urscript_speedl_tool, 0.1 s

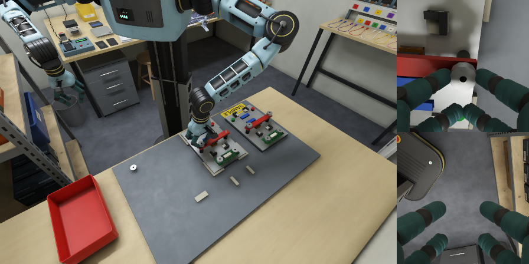R -525 524 655, -3 100 9, -93 0 -37, 31, tips 19 -23 131, 19 24 131, -19 24 131, -19 -23 131. L -3 628 514, -5 100 7, -78 0 -62, 19, tips 19 18 131, 19 -18 131, -19 -7 127, -19 7 127. Base. Camera 716, -1 75 66, 100 1 0

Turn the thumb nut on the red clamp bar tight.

speedl(in_tool([0.000, 0.000, 0.000, 0.00, 0.00, 0.00]), a=5) # right
rq_move(184) # right
set_thumb([0.000, 0.000, 0.000]) # right
set_index([0.000, 0.000, 0.000]) # right
set_middle([0.000, 0.000, 0.000]) # right
set_ring([0.000, 0.000, 0.000]) # right
speedl(in_tool([0.006, -0.034, 0.004, 0.18, -0.04, 2.03]), a=5) # left
rq_move(244) # left
set_thumb([0.000, 0.000, 0.000]) # left
set_index([0.000, 0.000, 0.000]) # left
set_middle([0.000, 0.000, 0.000]) # left
set_ring([0.000, 0.000, 0.000]) # left
set_base([0.000, 0.000, 0.00])
